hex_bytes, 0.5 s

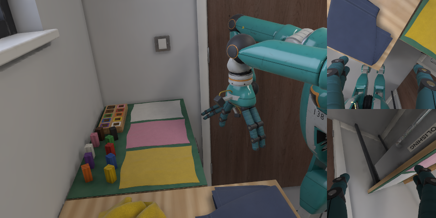R 199 599 1206, -65 67 35, -69 -34 -63, 126, tips 0 -75 146, 12 74 147, -12 74 147. L 177 383 649, 0 100 0, -46 0 89, 126, tips 0 75 145, 12 -74 147, -12 -74 147. Base. Camera 1415, -4 41 91, 100 10 0

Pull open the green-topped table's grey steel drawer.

91C8E96C04DA8FDCB1000800800800800800800800800800800800800800800800000800800800800800800800800800800800800
